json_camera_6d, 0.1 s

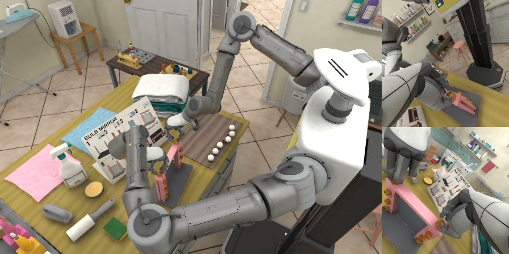R -72 54 1149, 1 68 73, -99 -9 9, 14, tips 16 35 134, 26 65 136, 7 66 135, -11 44 71. L -134 181 1030, 0 70 72, -88 35 -34, 14, tips 16 -35 135, 26 -65 136, 7 -66 136, -11 -43 71. Base. Camera 1120, -1 -69 -72
{"right": {"position": [-0.072, 0.054, 1.149], "rotation": [-0.132, 0.726, -0.675, -0.991, -0.093, 0.094], "gripper": 0.014, "thumb": [0.016, 0.035, 0.134], "index": [0.026, 0.065, 0.136], "middle": [0.007, 0.066, 0.135], "ring": [-0.011, 0.044, 0.071]}, "left": {"position": [-0.134, 0.181, 1.030], "rotation": [0.484, 0.627, -0.611, -0.875, 0.349, -0.336], "gripper": 0.014, "thumb": [0.016, -0.035, 0.135], "index": [0.026, -0.065, 0.136], "middle": [0.007, -0.066, 0.136], "ring": [-0.011, -0.043, 0.071]}, "base": [0.000, 0.000, 0.000]}

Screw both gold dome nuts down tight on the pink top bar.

{"right": {"position": [-0.071, 0.053, 1.150], "rotation": [0.360, 0.675, -0.644, -0.933, 0.263, -0.245], "gripper": 0.014, "thumb": [0.016, 0.035, 0.134], "index": [0.025, 0.065, 0.135], "middle": [0.007, 0.066, 0.136], "ring": [-0.011, 0.044, 0.071]}, "left": {"position": [-0.134, 0.182, 1.029], "rotation": [0.844, 0.384, -0.373, -0.536, 0.613, -0.581], "gripper": 0.014, "thumb": [0.016, -0.035, 0.135], "index": [0.025, -0.065, 0.135], "middle": [0.007, -0.066, 0.136], "ring": [-0.011, -0.043, 0.072]}, "base": [0.000, 0.000, 0.000]}
